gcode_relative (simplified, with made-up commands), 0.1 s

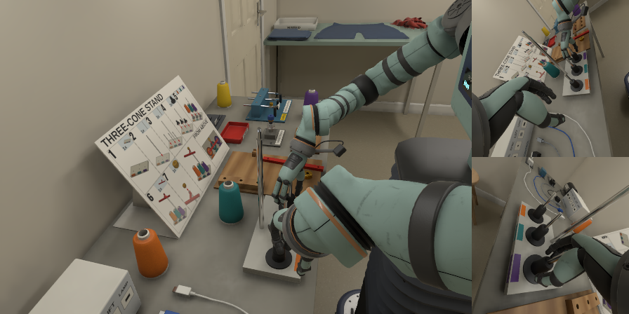R 404 26 57, -1 2 -100, 56 83 1, 40, tips 13 13 105, 20 66 106, 5 65 105. L 358 321 202, -1 0 -100, -66 75 0, 32, tips 13 -17 105, 20 -62 106, 5 -62 105. Base. Camera 325 627 587, 28 -78 -55, -95 -29 -7

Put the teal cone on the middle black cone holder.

T1 G91 G1 X0.0 Y-1.0 Z10.0 A0.0 B0.0 C0.0 S40.3
